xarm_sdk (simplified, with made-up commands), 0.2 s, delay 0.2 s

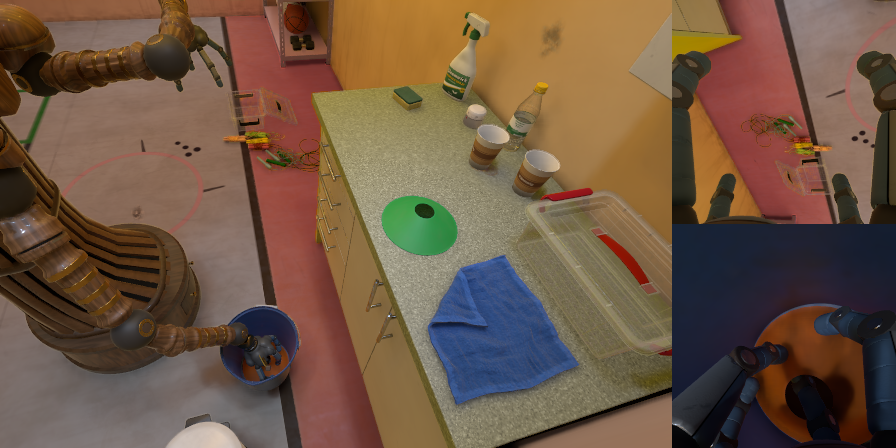R 577 -446 58, 41 -21 -89, -81 37 -46, 0, tips 0 -7 179, 58 0 179, 0 13 180, -58 0 179. L 534 425 877, 18 -6 -98, -89 -44 -14, 195, tips 0 110 179, 110 0 179, 0 -110 179, -110 0 179. Camera 569 -954 1607, 24 58 -78, 95 -30 7
right.set_servo_cartesian([576.8, -445.7, 58.3, -152.6, -1.0, -115.0])
right.set_gripper_position(0)
right.move_thumb(0.0, -6.9, 178.8)
right.move_index(57.9, 0.0, 179.1)
right.move_middle(0.0, 12.8, 180.2)
right.move_ring(-57.9, 0.0, 179.2)
left.set_servo_cartesian([534.2, 425.0, 876.9, -172.0, -8.0, -64.8])
left.set_gripper_position(850)
left.move_thumb(0.0, 109.8, 178.8)
left.move_index(109.9, 0.0, 178.8)
left.move_middle(0.0, -109.9, 178.8)
left.move_ring(-109.9, 0.0, 178.8)

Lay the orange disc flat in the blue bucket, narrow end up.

right.set_servo_cartesian([577.1, -445.8, 53.0, -152.7, -1.0, -115.0])
right.move_thumb(0.0, -2.9, 176.6)
right.move_index(57.5, 0.0, 179.1)
right.move_middle(0.0, 5.7, 176.2)
right.move_ring(-57.5, 0.0, 179.1)
left.set_servo_cartesian([534.0, 425.0, 876.7, -172.0, -8.1, -64.8])
